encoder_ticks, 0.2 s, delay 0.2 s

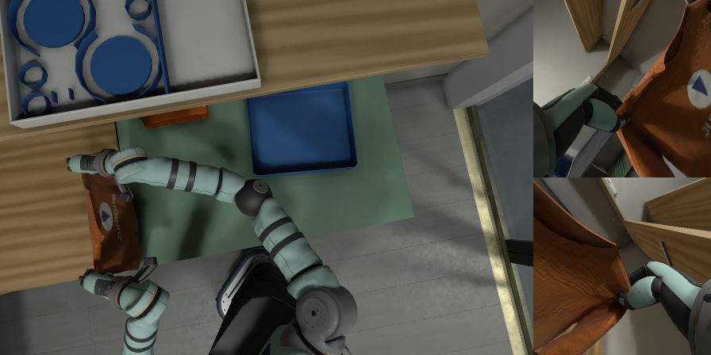R joints 59 33 -24 69 65 -55 5, 701 -166 351, 46 11 -88, 74 50 44, 0, tips 11 38 103, 18 42 105, 5 46 106. L joints 53 3 -40 102 38 -155 124, 505 27 351, 40 20 -89, -80 -39 -45, 0, tips 12 -39 102, 19 -46 105, 4 -46 104. Torso joints 361. Base. Camera 249 -321 1244, 6 -9 -99, -82 -58 0
2718,2423,1769,2833,2785,1418,2110,0,11,38,103,18,42,105,5,46,106,2654,2078,1596,3210,2480,287,3462,0,12,-39,102,19,-46,105,4,-46,104,361,0,0,2048

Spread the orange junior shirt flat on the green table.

2650,2457,1779,2829,2945,1445,1898,0,17,67,84,15,22,92,4,32,98,2606,2056,1529,3192,2443,321,3501,0,17,-67,84,15,-23,92,5,-36,99,361,0,0,2048
